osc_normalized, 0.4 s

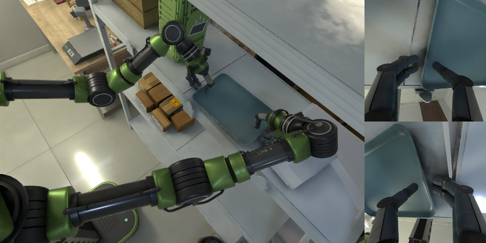R 767 -390 632, 12 24 -96, -15 -96 -25, 28, tips 0 -23 145, 12 22 147, -12 21 146. L 729 -113 634, 17 -25 -95, 16 -95 27, 27, tips 0 23 145, 12 -22 146, -12 -21 146. Camera 300 -444 1288, 36 34 -87, 77 -64 7

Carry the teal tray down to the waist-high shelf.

[0.000, 0.000, 0.000, 0.000, 0.000, 0.000, 0.55, 0.000, 0.000, 0.000, 0.000, 0.000, 0.000, 0.000, 0.000, 0.000, 0.006, 0.001, 0.000, -0.029, 0.037, 0.092, 0.57, 0.000, 0.000, 0.000, 0.000, 0.000, 0.000, 0.000, 0.000, 0.000]
